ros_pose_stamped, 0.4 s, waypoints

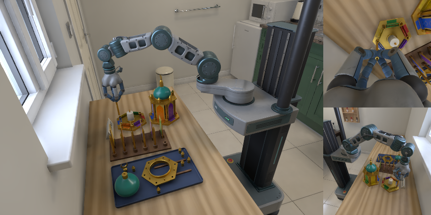R 665 -268 158, 0 0 -100, -11 99 0, 3, tips 0 -10 156, 10 0 157, 0 12 156, -12 0 156. Base. Camera 664 800 730, -20 -82 -54, -96 28 -7
pose: {position: {x: 0.6649, y: -0.2680, z: 0.1582}, orientation: {x: 0.056, y: -0.998, z: 0.000, w: 0.001}}
gripper: {position: 0.0033}
thumb: {thumb_x: 0.0000, thumb_y: -0.0101, thumb_z: 0.1560}
index: {index_x: 0.0102, index_y: 0.0000, index_z: 0.1566}
middle: {middle_x: 0.0000, middle_y: 0.0122, middle_z: 0.1563}
ring: {ring_x: -0.0121, ring_y: 0.0000, ring_z: 0.1563}
base: {forward: 0.0000, left: 0.0000, turn_left: 0.000}

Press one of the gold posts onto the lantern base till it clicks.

pose: {position: {x: 0.6652, y: -0.2671, z: 0.1550}, orientation: {x: 0.060, y: -0.998, z: -0.002, w: -0.002}}
gripper: {position: 0.0000}
thumb: {thumb_x: 0.0000, thumb_y: 0.0060, thumb_z: 0.1460}
index: {index_x: -0.0170, index_y: 0.0000, index_z: 0.1370}
middle: {middle_x: 0.0000, middle_y: -0.0145, middle_z: 0.1385}
ring: {ring_x: 0.0144, ring_y: 0.0000, ring_z: 0.1375}
base: {forward: 0.0000, left: 0.0000, turn_left: 0.001}
